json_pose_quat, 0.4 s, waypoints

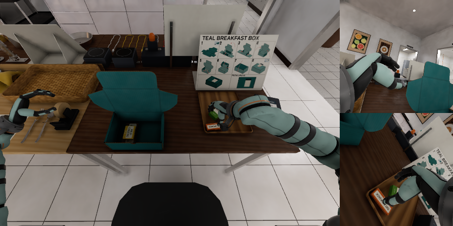R 436 -195 898, 4 -2 -100, 95 32 3, 60, tips 13 3 105, 18 75 105, 3 75 106. L 418 414 1018, 36 -91 -20, -81 -20 -56, 37, tips 13 -14 104, 18 -64 105, 4 -64 105. Base. Head 0 47. Camera 138 1 1351, 57 0 -82, 0 -100 0
{"right": {"position": [0.436, -0.195, 0.898], "rotation": [0.021, 0.584, 0.811, 0.004], "gripper": 0.060, "thumb": [0.013, 0.003, 0.105], "index": [0.018, 0.075, 0.105], "middle": [0.003, 0.075, 0.106]}, "left": {"position": [0.418, 0.414, 1.018], "rotation": [0.187, 0.480, -0.606, 0.606], "gripper": 0.037, "thumb": [0.013, -0.014, 0.104], "index": [0.018, -0.064, 0.105], "middle": [0.004, -0.064, 0.105]}, "base": [0.000, 0.000, 0.000], "head": [0.000, 0.827]}

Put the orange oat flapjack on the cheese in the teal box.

{"right": {"position": [0.449, -0.249, 0.864], "rotation": [-0.001, 0.663, 0.749, 0.000]}}
